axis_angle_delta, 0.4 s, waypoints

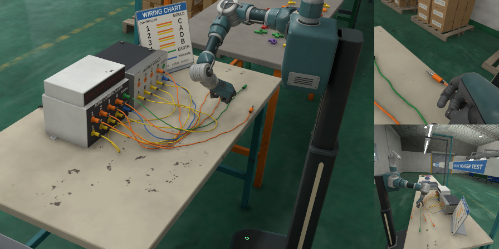R 336 -182 926, 11 -44 -89, -96 -27 1, 13, tips 17 27 106, 17 67 108, 6 44 74, -10 40 66, -22 39 59. Base. Camera 107 1688 1948, 16 -83 -53, -97 -24 7

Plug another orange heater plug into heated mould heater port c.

position: -10.2 -2.8 -1.6; rotation: -0.02 -0.02 -1.00 19.1; gripper: 1.4; thumb: -0.1 0.0 0.0; index: 0.0 0.0 0.0; middle: 0.0 0.0 0.0; ring: 0.0 0.0 0.0; little: 0.0 0.0 0.0
base: 0.0 0.0 0.0
